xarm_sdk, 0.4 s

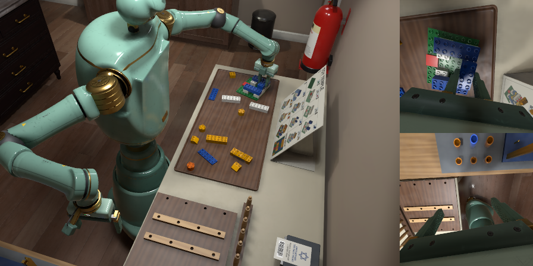R 158 -562 225, 0 0 -100, -99 -17 0, 110. L 512 492 70, 1 3 -100, 94 -34 0, 31. Base. Camera 546 -927 1091, -18 68 -72, 96 28 2
right.set_servo_cartesian([157.6, -562.3, 225.3, -179.8, -0.1, -80.1])
right.set_gripper_position(850)
left.set_servo_cartesian([511.9, 491.7, 70.1, -179.9, -1.6, 70.4])
left.set_gripper_position(236)
base.move(0.0, 0.0, 0.0)

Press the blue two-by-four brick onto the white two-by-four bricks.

right.set_servo_cartesian([157.7, -562.4, 225.2, -179.8, -0.1, -80.1])
left.set_servo_cartesian([511.7, 491.0, 67.8, -179.9, -1.6, 70.4])
left.set_gripper_position(0)
